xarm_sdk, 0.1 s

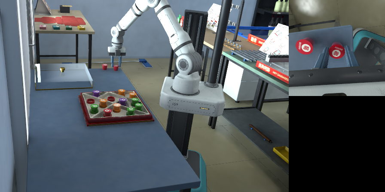R -225 -467 816, 0 0 -100, -41 91 0, 37. Base. Camera 1694 -28 1478, -91 -11 -40, -16 98 9
arm.set_servo_cartesian([-225.3, -466.6, 815.5, 180.0, 0.2, -155.6])
arm.set_gripper_position(285)
base.move(0.0, 0.0, 0.0)

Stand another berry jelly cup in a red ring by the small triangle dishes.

arm.set_servo_cartesian([-224.7, -466.0, 818.3, 179.9, 0.2, -155.6])
arm.set_gripper_position(243)
